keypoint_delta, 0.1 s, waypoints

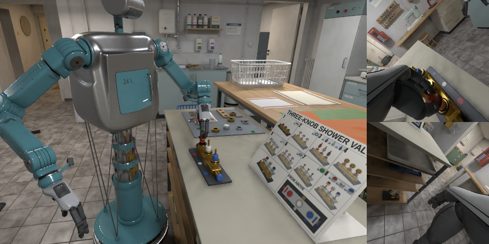R -337 539 526, 0 100 0, 80 0 -60, 96, tips 15 -12 123, 21 106 124, 4 106 125. L 94 416 936, 0 100 0, -12 0 99, 16, tips 16 -30 124, 24 -62 125, 6 -61 125. Base. Camera 1337, 0 36 93, 100 -1 0

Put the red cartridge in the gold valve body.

R500500500 L500499500502501486499501514t502486496i499508497m500506497 B500500500
